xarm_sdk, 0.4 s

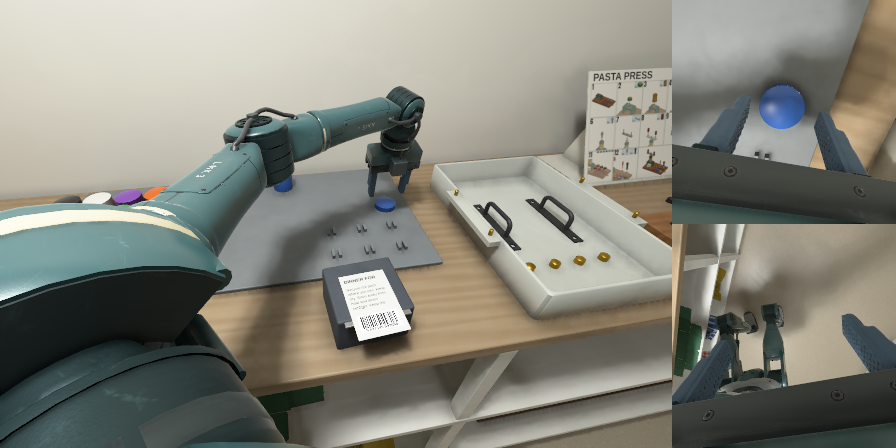R 391 -279 400, 0 0 -100, 0 -100 0, 110. L 619 411 59, 11 14 -98, 83 -56 1, 66. Base. Head 45 39. Camera 90 60 454, 55 55 -63, 70 -71 0
right.set_servo_cartesian([391.0, -279.0, 399.9, -180.0, 0.0, 0.0])
right.set_gripper_position(850)
left.set_servo_cartesian([619.0, 411.2, 59.4, 179.5, -10.3, 56.2])
left.set_gripper_position(506)
base.move(0.0, 0.0, 0.0)
head.move(44.6, 38.9)

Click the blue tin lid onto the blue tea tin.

right.set_servo_cartesian([391.1, -279.1, 399.9, -180.0, 0.0, 0.0])
left.set_servo_cartesian([618.0, 411.2, 26.0, 179.5, -10.3, 56.1])
base.move(-0.1, 0.0, 0.0)
